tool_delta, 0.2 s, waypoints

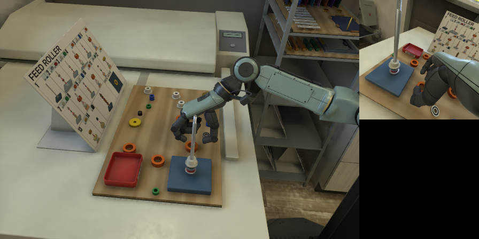R 64 604 624, -4 96 -28, -100 -4 3, 26, tips 22 25 129, 22 88 131, 8 52 89, -13 48 80. Base. Camera 663, 2 64 77, 100 -3 0

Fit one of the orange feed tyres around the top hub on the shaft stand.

R468493503500499500501t500499500i500501500m500500500r500500500 B500500500
